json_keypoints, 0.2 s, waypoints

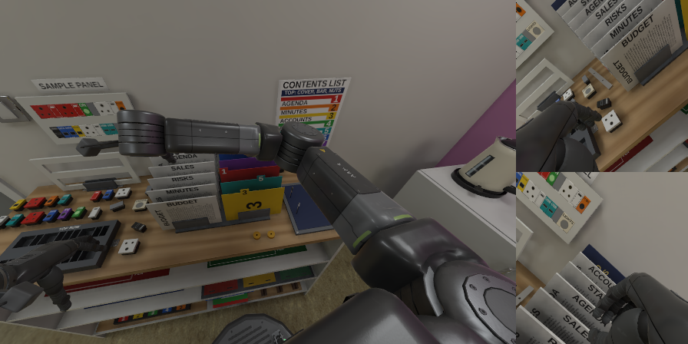R 548 27 274, 30 -7 -95, 95 -11 30, 13, tips 15 33 125, 21 60 126, 4 61 126, -12 62 122, -28 64 109. L 361 270 141, 0 0 -100, -94 34 0, 96, tips 15 12 123, 21 -106 124, 4 -106 125, -13 -107 122, -28 -104 102. Base. Camera 77 -31 579, 67 -31 -67, -41 -91 1
{"right": {"points": [512.1, 35.8, 388.7, 531.9, 29.0, 269.4, 563.3, 25.5, 279.4], "thumb": [15.2, 32.7, 124.6], "index": [21.0, 60.5, 125.9], "middle": [4.1, 61.3, 125.5], "ring": [-12.5, 61.8, 121.8], "little": [-27.8, 63.6, 109.5]}, "left": {"points": [361.2, 270.6, 261.3, 306.6, 290.2, 141.3, 415.7, 250.6, 141.3], "thumb": [15.1, 12.0, 123.1], "index": [21.1, -105.7, 124.2], "middle": [4.0, -106.2, 125.3], "ring": [-12.5, -106.9, 121.5], "little": [-28.1, -104.4, 102.2]}, "base": [0.0, 0.0, 0.000]}

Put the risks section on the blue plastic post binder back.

{"right": {"points": [512.0, 35.0, 354.4, 532.2, 27.9, 235.2, 563.6, 24.5, 245.4], "thumb": [15.1, 32.3, 124.6], "middle": [4.0, 61.9, 125.5]}, "left": {"points": [361.1, 270.0, 261.3, 306.6, 289.8, 141.3, 415.7, 250.2, 141.4]}, "base": [0.0, -0.1, 0.000]}
